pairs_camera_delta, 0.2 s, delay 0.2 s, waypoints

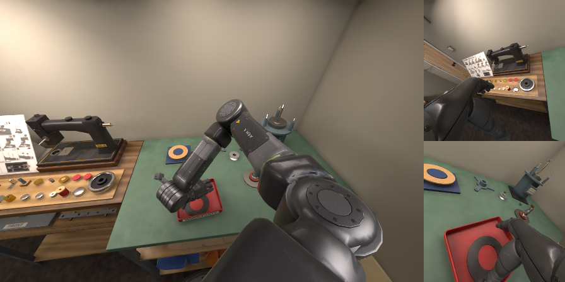R -72 238 643, -6 70 71, 64 -52 56, 96, tips 16 -22 118, 21 112 122, 4 116 120, -12 117 116, -27 110 98. L -478 44 298, -1 76 65, 69 47 -54, 96, tips 15 12 123, 21 -106 124, 4 -106 125, -13 -107 122, -28 -104 102. Base. Head -44 40. Camera 650, 1 -76 -65

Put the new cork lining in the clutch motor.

R: position x=-30 y=-56 z=+18 rotation rx=+0.5 ry=-8.8 rz=-7.0 thumb thumb_x=-1 thumb_y=+1 thumb_z=+0 index index_x=+0 index_y=+4 index_z=-3 middle middle_x=+0 middle_y=+0 middle_z=+0 ring ring_x=+0 ring_y=+0 ring_z=+0 little little_x=-1 little_y=+2 little_z=-2 | L: position x=+0 y=+0 z=+0 | base forward=+0 left=+0 turn_left=+0.0
